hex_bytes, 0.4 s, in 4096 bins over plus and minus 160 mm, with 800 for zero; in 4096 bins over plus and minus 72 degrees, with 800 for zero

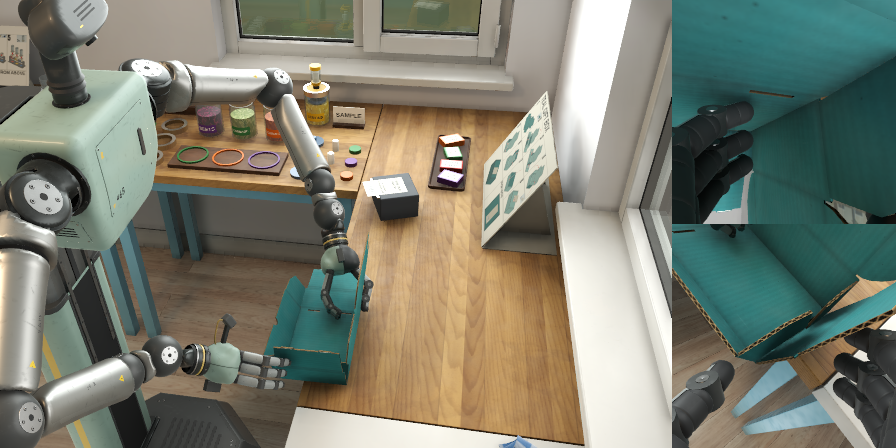R -173 1050 920, 77 54 33, 59 -42 -68, 75, tips 0 -47 144, 23 51 146, 0 46 147, -23 46 147. L 0 1075 1117, 20 59 -78, 98 -6 20, 46, tips 0 33 145, 23 -31 147, 0 -31 146, -23 -31 146. Base. Camera 1913, -2 60 80, 100 3 0

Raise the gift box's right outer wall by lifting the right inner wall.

8F18F38D090B7AD77C64C80080380D8007CC80C800800800800800800800800800800800800A638008008008007F97F0800800800800800800800800800
